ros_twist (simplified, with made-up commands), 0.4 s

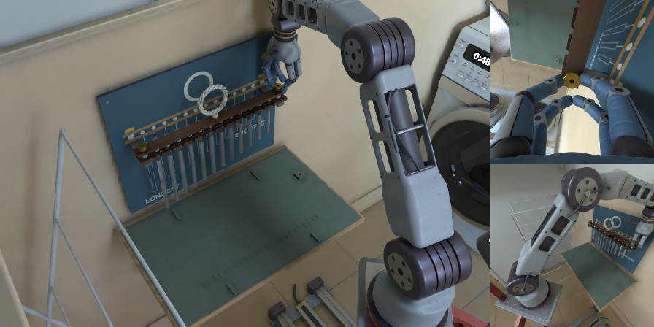R 623 -542 355, 0 -1 -100, 88 -48 1, 19, tips 18 -18 147, 18 18 146, -18 7 144, -18 -6 144. Base. Camera 505 582 1165, 14 -69 -71, -98 -19 -1

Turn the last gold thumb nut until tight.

twist: {linear: {x: -0.019, y: 0.032, z: 0.000}, angular: {x: 0.01, y: -0.02, z: -2.09}}
gripper: {position: 0.005}
thumb: {thumb_x: 0.000, thumb_y: -0.003, thumb_z: 0.001}
index: {index_x: 0.000, index_y: 0.003, index_z: -0.001}
middle: {middle_x: 0.000, middle_y: 0.001, middle_z: -0.001}
ring: {ring_x: 0.000, ring_y: -0.001, ring_z: -0.001}
cmd_vel: {linear: {x: 0.000, y: 0.000}, angular: {z: 0.000}}
